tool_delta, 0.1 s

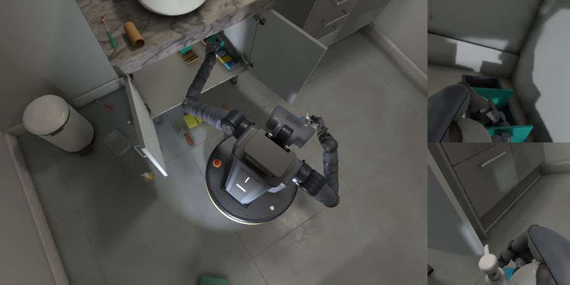R 545 1272 586, -64 57 51, 62 0 79, 10, tips 15 28 124, 15 63 125, 6 45 63, -10 43 56, -22 42 51. L 48 1320 1148, 60 56 57, 66 5 -75, 0, tips 17 -42 124, 22 -55 125, 7 -54 125, -10 -43 56, -22 -42 51. Base. Camera 1621, 1 94 33, 100 -1 0

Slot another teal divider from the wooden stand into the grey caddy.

R500500500500500500490t502512497i502487496m500500500r500499500l500500500 L498500501499498499501t499475488i499514494m498513493r500501500l501501500 B500500500
